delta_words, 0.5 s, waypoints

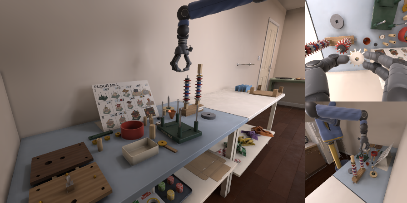R 203 43 1001, 0 100 0, -86 -1 -52, 36, tips 0 -30 159, 15 29 160, -15 29 160. Base. Camera 376, 0 25 97, 100 1 0

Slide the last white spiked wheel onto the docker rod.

R right 50 up 34 away 35 cw 2 tipright 1 close 15t500503499i500498499m500498499 B500500500
